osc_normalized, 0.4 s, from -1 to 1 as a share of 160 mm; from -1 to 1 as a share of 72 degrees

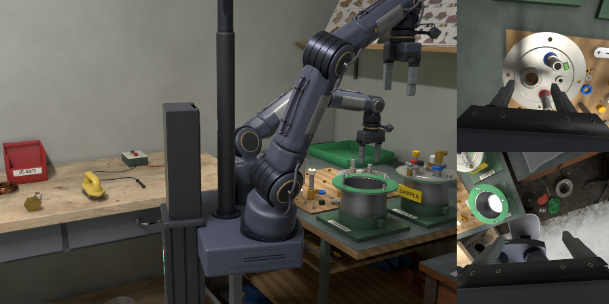R 413 -161 495, 0 0 -100, 0 -100 0, 110. L 636 397 137, 0 0 -100, -96 -28 0, 68. Base. Camera -293 -1360 655, 19 95 -25, 98 -20 -1

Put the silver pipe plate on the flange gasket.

[-0.002, -0.002, 0.000, 0.000, 0.000, 0.000, -1.00, 0.009, 0.018, -0.116, 0.000, 0.000, 0.000, -0.24, 0.000, 0.000, 0.000]
